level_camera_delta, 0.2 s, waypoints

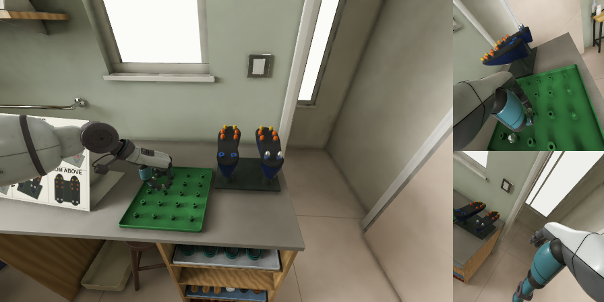R 449 44 202, 0 100 0, 5 0 100, 119, tips 21 -14 152, 30 130 154, 6 130 155. L -225 465 434, 1 100 1, -91 2 -41, 2, tips 20 -41 153, 24 -72 155, 9 -55 80. Base. Head 3 36. Camera 513, 0 59 81, 100 0 0

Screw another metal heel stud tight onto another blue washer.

R500500500t500500500i500500500 L509470501500489500498t503481494i503519493m500499499 B500500500
